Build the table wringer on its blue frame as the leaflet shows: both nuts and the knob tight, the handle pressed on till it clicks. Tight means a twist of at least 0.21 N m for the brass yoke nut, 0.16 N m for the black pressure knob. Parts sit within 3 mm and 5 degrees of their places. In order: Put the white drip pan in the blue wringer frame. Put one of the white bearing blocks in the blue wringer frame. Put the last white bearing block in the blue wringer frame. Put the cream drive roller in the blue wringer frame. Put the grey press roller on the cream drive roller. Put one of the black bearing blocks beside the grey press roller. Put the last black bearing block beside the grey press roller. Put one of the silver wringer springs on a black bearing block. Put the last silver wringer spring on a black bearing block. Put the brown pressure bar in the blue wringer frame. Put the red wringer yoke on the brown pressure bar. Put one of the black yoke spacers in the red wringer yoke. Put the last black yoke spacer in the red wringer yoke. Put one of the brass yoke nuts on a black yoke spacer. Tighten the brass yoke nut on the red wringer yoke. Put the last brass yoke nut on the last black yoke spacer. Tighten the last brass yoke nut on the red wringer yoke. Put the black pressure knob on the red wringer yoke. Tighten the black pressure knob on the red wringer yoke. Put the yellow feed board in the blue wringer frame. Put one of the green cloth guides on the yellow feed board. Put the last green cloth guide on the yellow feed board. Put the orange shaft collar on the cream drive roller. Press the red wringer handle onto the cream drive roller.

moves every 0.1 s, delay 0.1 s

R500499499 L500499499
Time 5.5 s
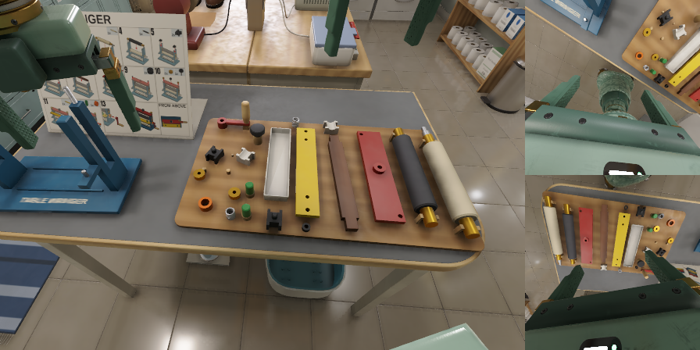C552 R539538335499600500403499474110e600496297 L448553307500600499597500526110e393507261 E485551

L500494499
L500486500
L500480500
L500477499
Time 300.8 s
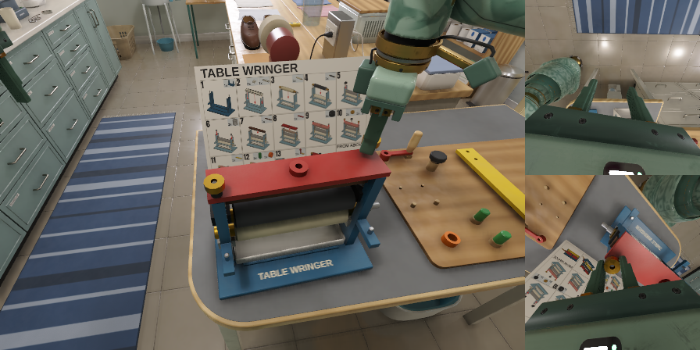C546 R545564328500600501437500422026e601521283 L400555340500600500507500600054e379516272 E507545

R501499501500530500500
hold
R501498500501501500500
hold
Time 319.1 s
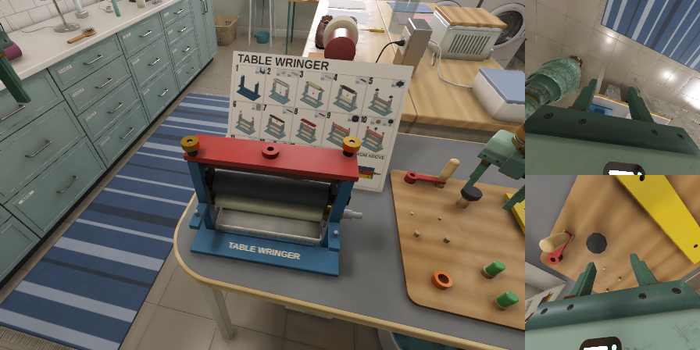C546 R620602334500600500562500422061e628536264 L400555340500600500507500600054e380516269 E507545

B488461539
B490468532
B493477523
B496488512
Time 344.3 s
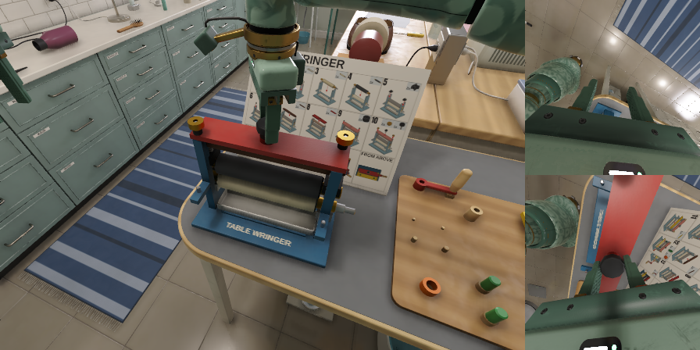C546 R505563336499600501502499600039e562511291 L400556340500600500507500600054e379517272 E507545

R500499501500551501500e502505502
R500499501500551501500
R500499501500552500500
R500499502500552500500
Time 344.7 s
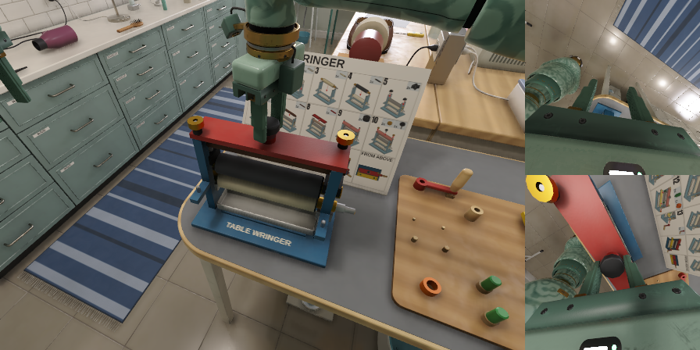C546 R505563336499600501573500569039e563512291 L400555340500600500507500600054e379516272 E507545

R501499502500551501500
R501499502500551501500
R501499502500551501500
R501499502500551501500
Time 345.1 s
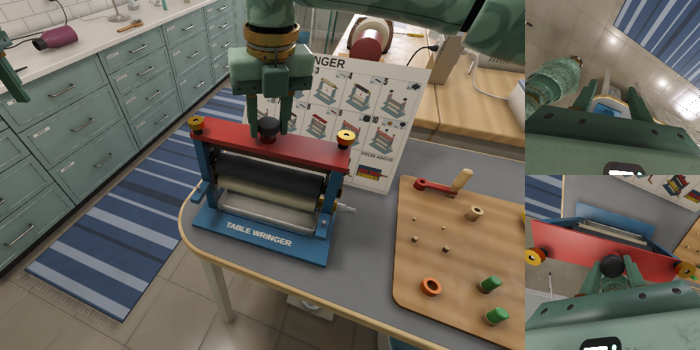C546 R505563336499600500600501497039e563513291 L400555340500600500507500600054e379516272 E507545

R501499502500552500500
R502499502500552500500
R502499502501551500500
R502499502501551500500
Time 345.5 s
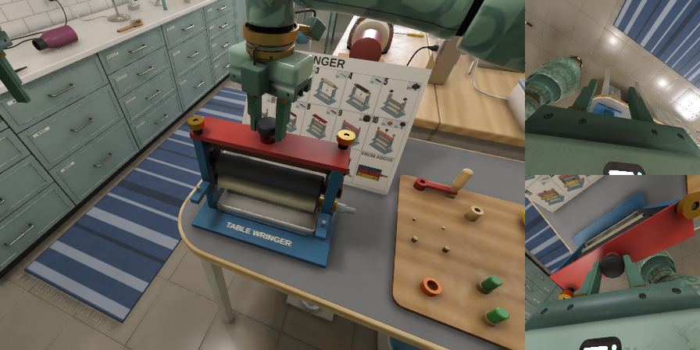C546 R505563336499600500568501426039e563514292 L400555340500600500507500600054e379516272 E507545

R502499502500551501500e501508503
R502499501500551501500
R502499501500552500500
R502499501500552500500
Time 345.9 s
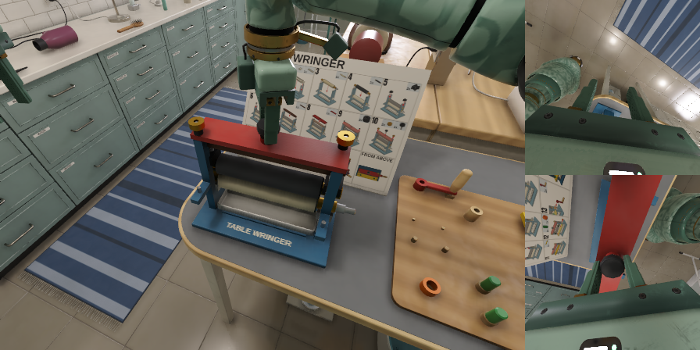C546 R505563336499600501496501400039e563518293 L400556340500600500507500600054e379517272 E507545

R502499501500551500500
R502498501500551500500
R502498501500548501500
R502498501500529501500
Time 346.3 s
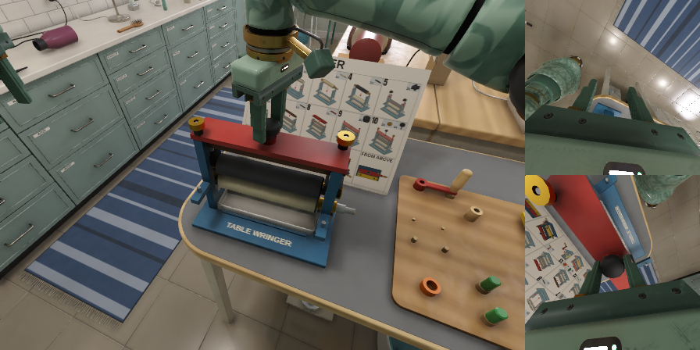C546 R505563336499600501426500433039e564520293 L400556340500600500507500600054e379517272 E507545

R502498501500510500500
hold
hold
R501499500500492500508
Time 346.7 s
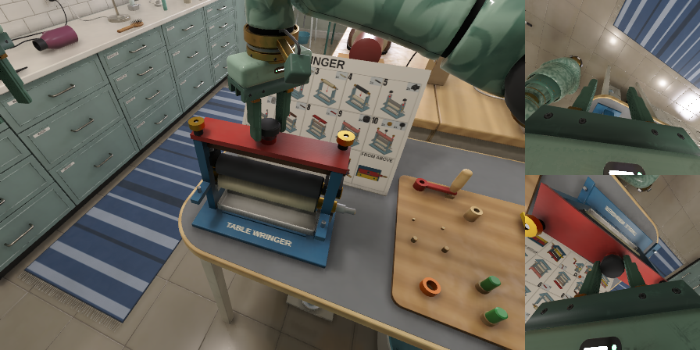C546 R505563336499600501415500447039e563520294 L400556340500600500507500600054e379517272 E507545

R501500500500482500500
R501500500500467500500
R500499500501455500500
R500499499501451500500
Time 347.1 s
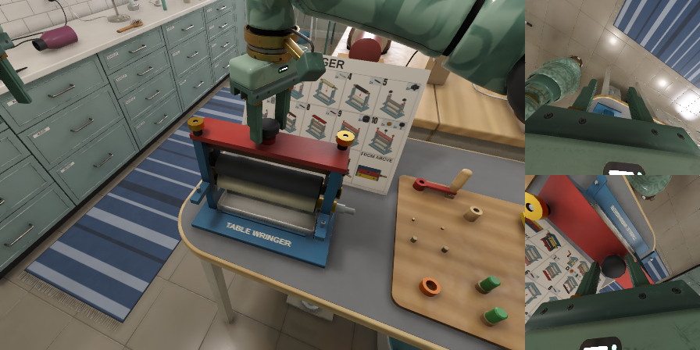C546 R505564336499600501441500419047e563519293 L400556340500600500507500600054e379517272 E507545

R500499499500450499500
R500499499500450499500
R500500499501450500500
R500499499501450500500
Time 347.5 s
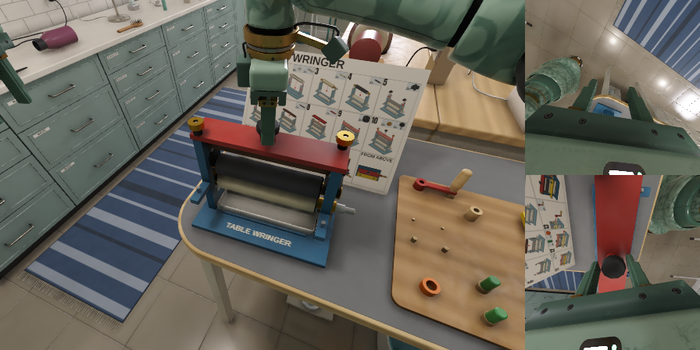C546 R505564336499600501514501401047e563516292 L400556340500600500507500600054e379517272 E507545

R501499500501450500500
R500499500500450499500
R500500499500451499500
R500499499501451500500
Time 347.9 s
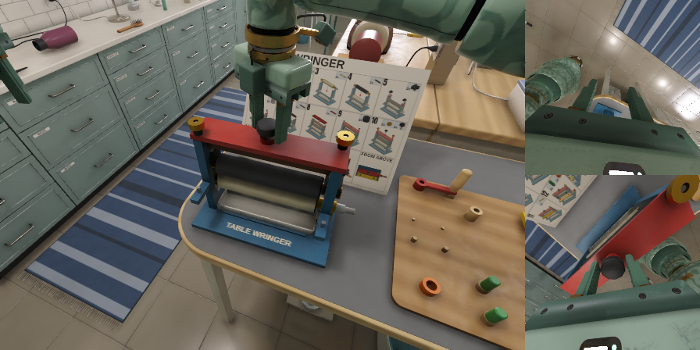C546 R505564336499600501579501439047e563514292 L400556340500600500507500600054e379517272 E507545

R501499500501450500500
R500500500500450500500
R499500499500450500500
R500499499501450500500
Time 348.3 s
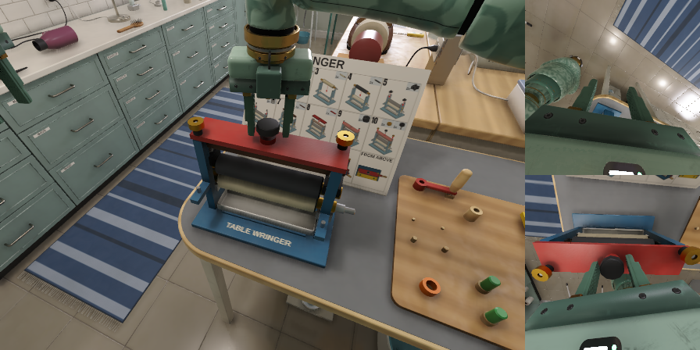C546 R505564336499600501599501511047e562513291 L400556340500600500507500600054e379517272 E507545

R501499499501450500500
R501499499501451499500e500501501
R500499499500450499500
R500499500500450500500
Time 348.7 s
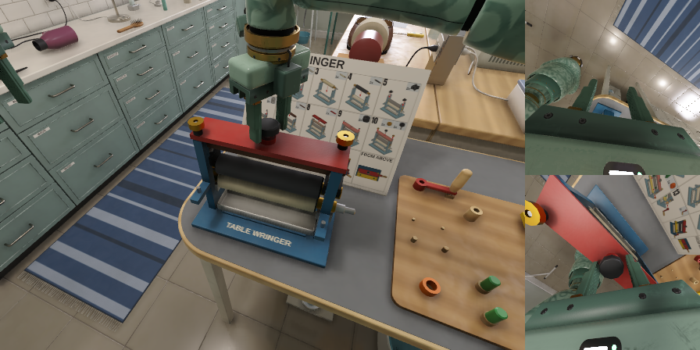C546 R505563336499600501563499577047e562512291 L400556340500600500507500600054e379517272 E507545

R500499500500450500500
R500500499501450500500
R500500499501451500500
R501499500500451499500
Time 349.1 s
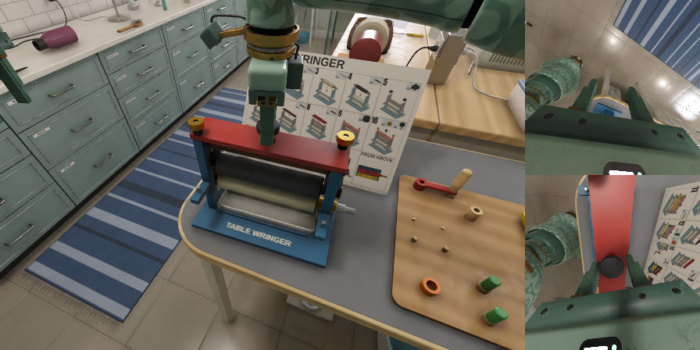C546 R505563336499600501491498600047e563511291 L400556340500600500507500600054e379517272 E507545

R500499500500450499500
R500499499500450500500
R500500499500450500500
R500500499501450500500
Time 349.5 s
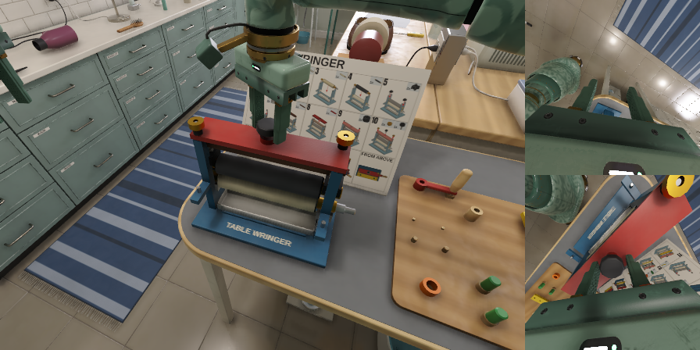C546 R505563336499600501424499565047e562510290 L400556340500600500507500600054e379517272 E507545

R500499499501454500500
R500499500500472499500
R500499500500491500500
R500500499500499500500
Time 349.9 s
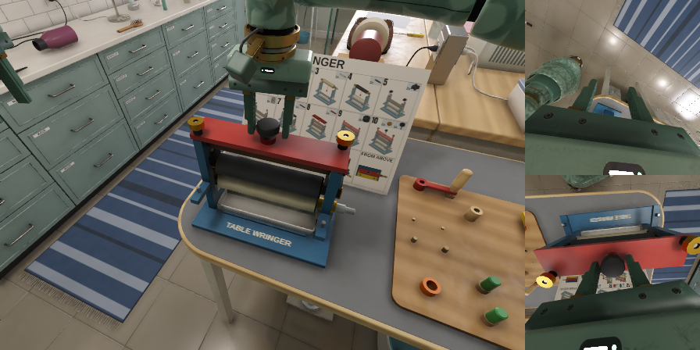C546 R505563336499600501401499517047e562510290 L400556340500600500507500600054e379517272 E507545

hold
hold
hold
R500499499500522500490
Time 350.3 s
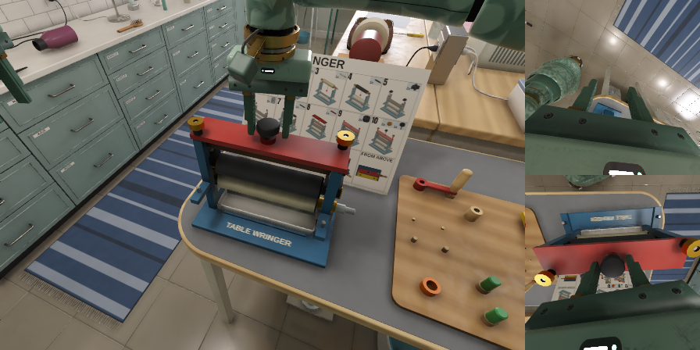C546 R505563336499600501401499517047e562510290 L400556340500600500507500600054e379517272 E507545

R500499499500544500500
R500499500500550501500
R500499500500551501500
R500499500499551501497
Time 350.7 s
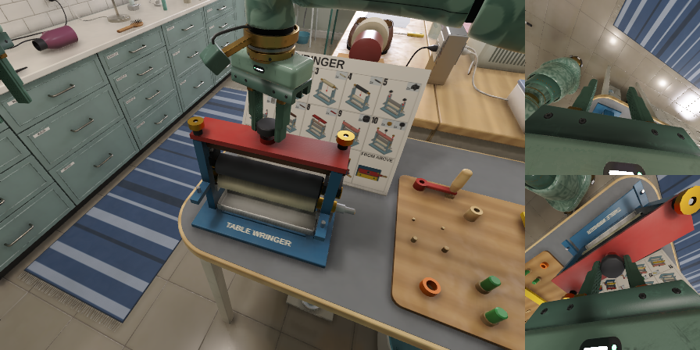C546 R505563336499600501437498578039e562510290 L400556340500600500507500600054e379517272 E507545

R500499500500551501500
R500499500500551500500
R500499500500551500500
R500499500500551501500e502504502
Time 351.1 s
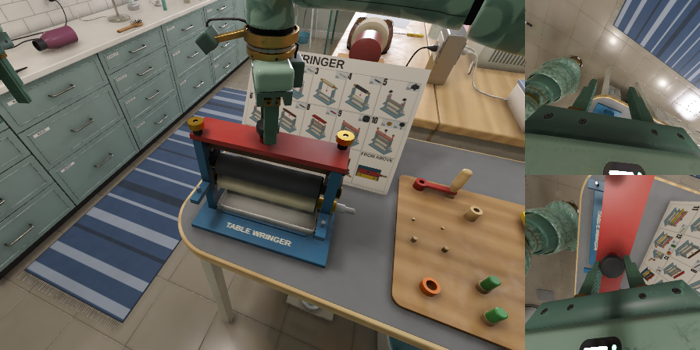C546 R505563336499600501511499599039e562511291 L400556340500600500507500600054e379517272 E507545

R500499501500551501500
R500499501500552501500
R500499501500552500500
R500499501499551500500
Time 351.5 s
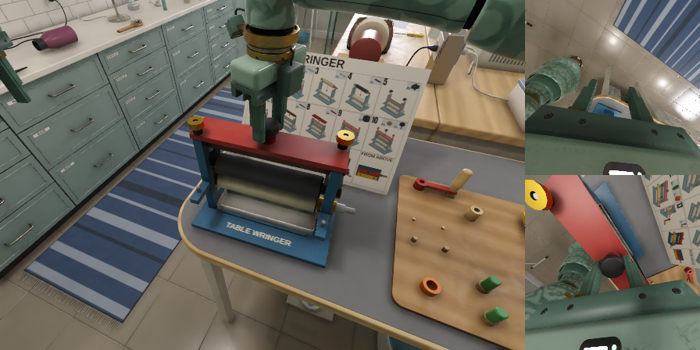C546 R505563336499600501579500562039e562512291 L400555340500600500507500600054e379516272 E507545

R500499501500551501500
R500499502500551501500
R501499502500551501500
R501499502500551500500
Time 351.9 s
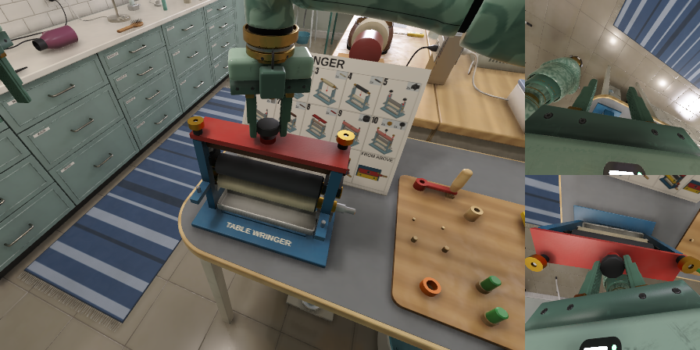C546 R505563336499600501599501488039e563513291 L400555340500600500507500600054e379517272 E507545

R501499502500551500500e502506502 Le500500500
R501499501501551501500
R501499501501552500500
R501499501500551500500
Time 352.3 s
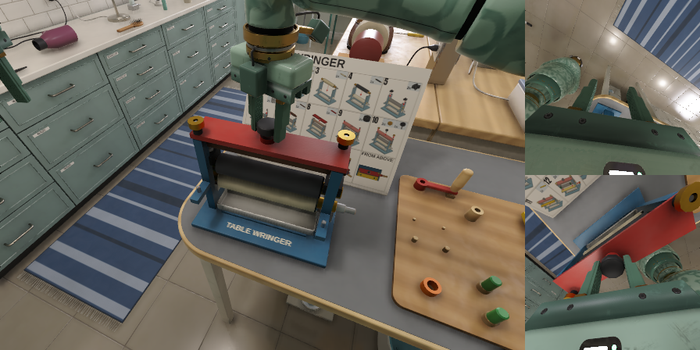C546 R505563336499600501561501421039e563515292 L400555340500600500507500600054e379516272 E507545

R501499501500551501500
R501499501500552501500
R501499501500551500500
R501499501500551500500
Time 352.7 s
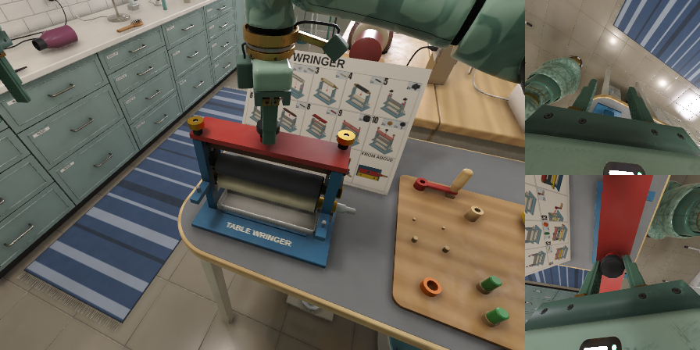C546 R505563336499600501487501401039e563517293 L400555340500600500507500600054e379516272 E507545

R501499501500551501500
R501498500500551501500
R501498500499548501500
R501498500499530500500
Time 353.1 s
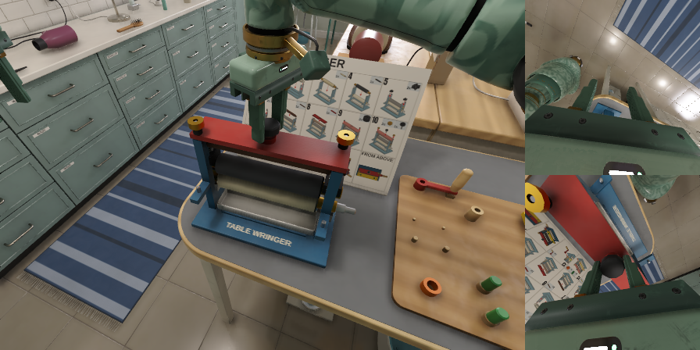C546 R505563336499600501421500438039e564519293 L400555340500600500507500600054e379516272 E507545

R501498500500510500500
hold
hold
R501499500500492500508
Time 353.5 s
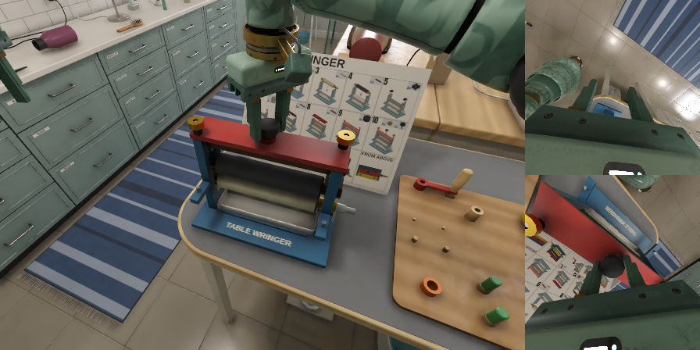C546 R505563336499600501416500446039e563519293 L400555340500600500507500600054e379516272 E507545

R501500500500481500500
R501500500501467500500
R500500499501455500500
R500499499500449499500
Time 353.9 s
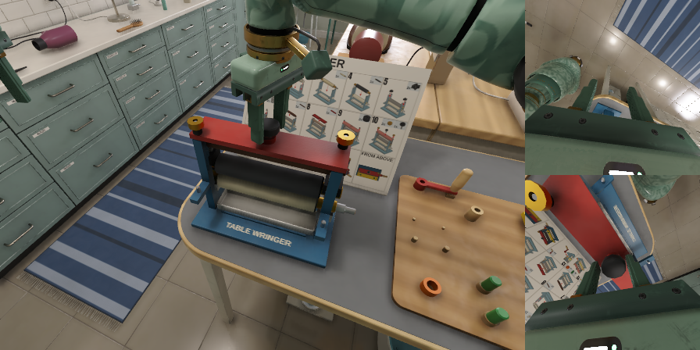C546 R505563336499600501451501413047e564518293 L400555340500600500507500600054e379516272 E507545

R500499499500449499500
R500499499500449500500
R500499500501449500500
R500500500501449500500
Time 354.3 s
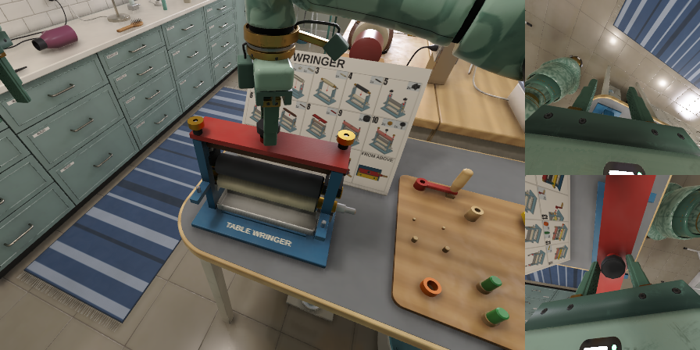C546 R505563336499600501527502404047e563515292 L400555340500600500507500600054e379516272 E507545

R500500499500449499500
R500499499500449499500
R500499499501449500500
R501500499501449500500
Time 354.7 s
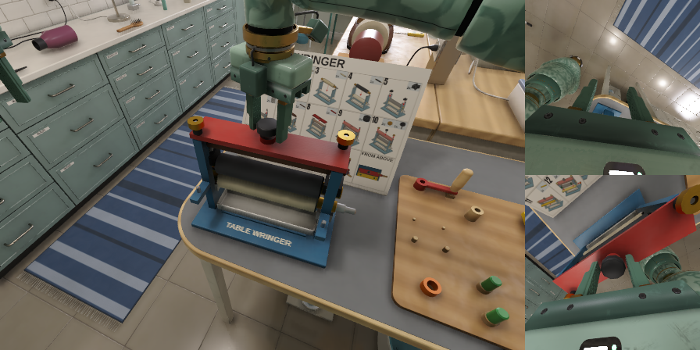C546 R505563336499600501588501452047e563513291 L400555340500600500507500600054e379516272 E507545

R501499499500448500500
R500499500500449500500e500500500
R500499500501449500500
R500499499501449499500
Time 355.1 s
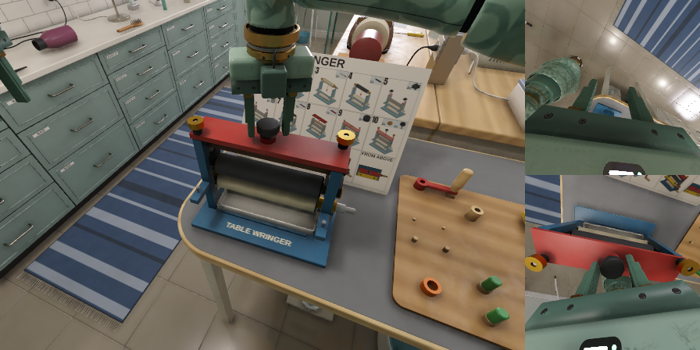C546 R505563336499600501596501529047e563512291 L400555339500600500507500600054e379516272 E507545

R500499499501449499500
R500500499500449500500
R500500500500449500500
R501499500500449500500
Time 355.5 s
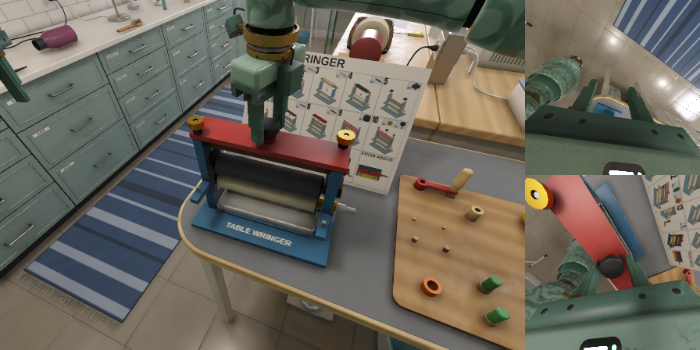C546 R505563336499600501547499588047e562511291 L400555339500600500507500600054e379516272 E507545

R500499499500452500500
R500499499501471500500
R500499500501490500500
hold
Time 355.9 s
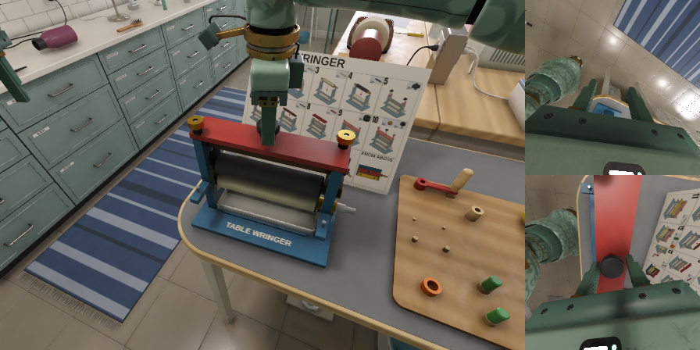C546 R505563336499600501502499600047e562510290 L400555339500600500507500600054e379516272 E507545

hold
R500500499500522500490
R500500499499544500500
R500499499499550500500
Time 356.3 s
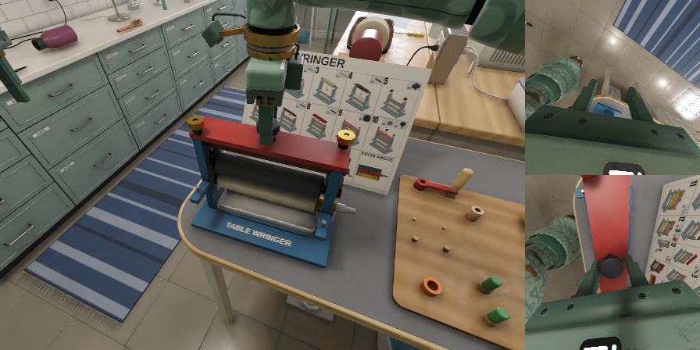C546 R505563336499600501534500594039e562511291 L400555339500600500507500600054e379516272 E507545

R501499501500550500500
R500499501500550501500
R500499501500551501497
R501499501500551500500e502505502
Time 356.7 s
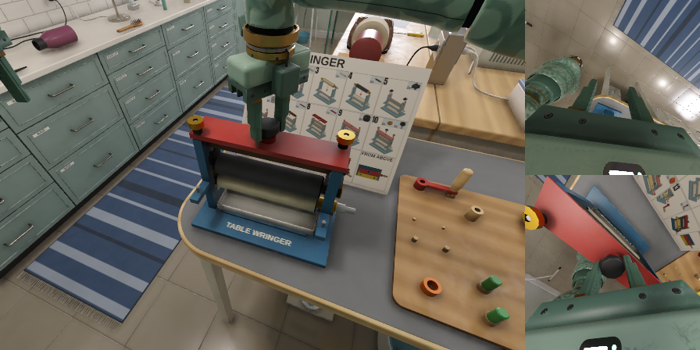C546 R505563336499600501590501543039e562512291 L400555339500600500507500600054e379516272 E507545

R501499501500550500500
R501499501500550501500
R501499501500550501500
R501499501500551500500
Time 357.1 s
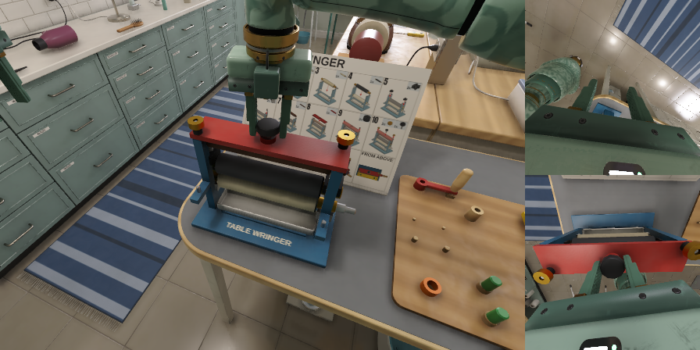C546 R505563336499600501595501468039e563514292 L400555340500600500507500600054e379516272 E507545

R501499501500551500500
R501499501500550501500
R501499501500550501500
R501499501500550500500
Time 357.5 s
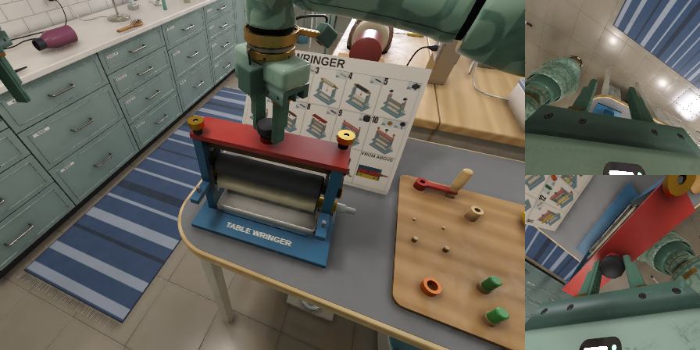C546 R505563336499600501545501411039e563515292 L400555340500600500507500600054e379516272 E507545

R501499501500547500500
R501499501500529500500
R501499501500510500500
hold
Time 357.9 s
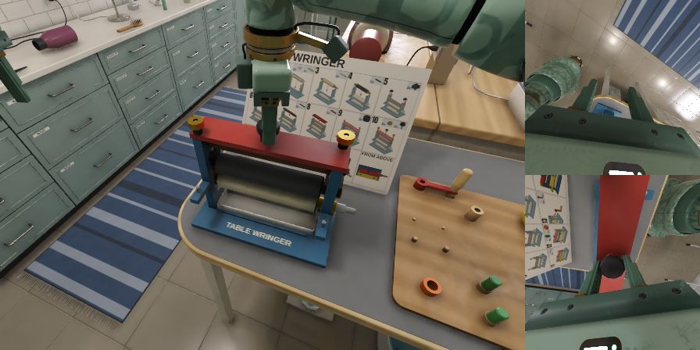C546 R505563336499600501501501400039e563516292 L400555340500600500507500600054e379516272 E507545

hold
R501499501500505500490
R501499501500510500490
R501499501500512500490
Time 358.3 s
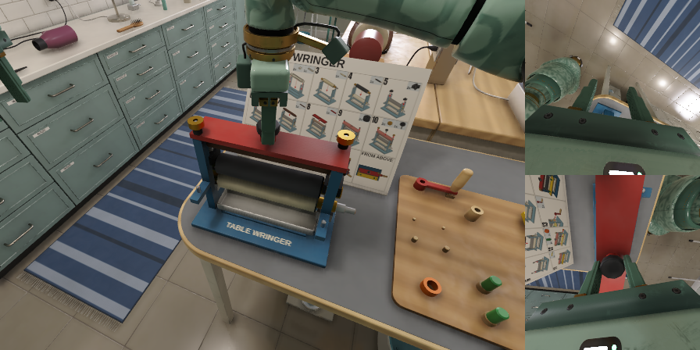C546 R505563336499600501493501400038e563516292 L400555340500600500507500600054e379516272 E507545

R501499501500512500500
R501499501500512500500
R501499501500512500500
R501499501500512500500
